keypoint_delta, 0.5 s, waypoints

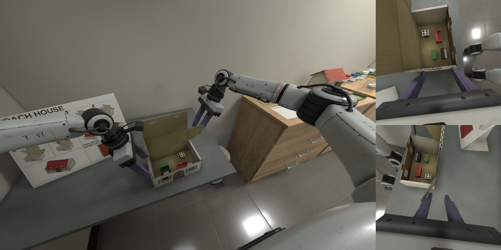R 44 412 475, -39 92 -9, -37 -7 92, 41. L -174 453 289, 25 96 11, 40 0 -92, 85. Base. Camera 543, 0 64 77, 100 0 0

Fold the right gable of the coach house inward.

R474484473501487456483497492 L501508501498500498498500498 B500500500
